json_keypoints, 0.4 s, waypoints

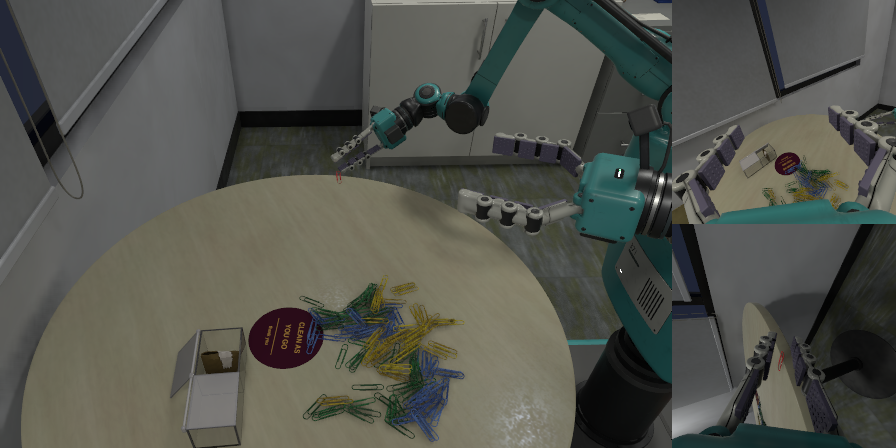R 670 -385 11, 83 34 -44, -47 0 -88, 24. L 533 194 380, 86 -50 -9, -50 -87 -1, 116. Camera 692 663 703, 0 -76 -65, -100 1 -1
{"right": {"points": [570.8, -426.1, 64.1, 680.6, -385.0, 30.5, 659.9, -384.9, -8.3]}, "left": {"points": [429.0, 253.9, 390.5, 498.5, 135.3, 379.5, 566.6, 253.0, 381.0]}}

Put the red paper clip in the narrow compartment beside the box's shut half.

{"right": {"points": [575.6, -403.6, 61.5, 683.2, -357.1, 27.8, 662.5, -358.0, -11.0]}, "left": {"points": [429.0, 253.9, 390.4, 498.5, 135.3, 379.5, 566.6, 253.0, 381.0]}}
